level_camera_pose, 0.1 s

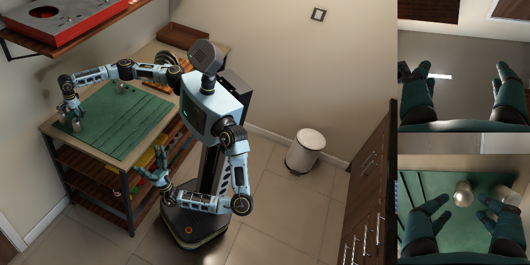R -570 1168 1196, 0 100 0, -90 0 44, 50, tips 19 -33 131, 19 33 131, -19 33 131, -19 -32 131. L -108 938 748, -44 -86 24, -51 2 -86, 112, tips 19 66 131, 19 -66 131, -19 -66 131, -19 66 131. Base. Camera 2128, 7 72 69, 100 -10 0
R358792549500600500410500544050t500500500i500500500m500500500r500500500 L473735437456414524449502414112t500500500i500500500m500500500r500500500 B500500500

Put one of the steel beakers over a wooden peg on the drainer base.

R358794549500600500410500544050 L473734437
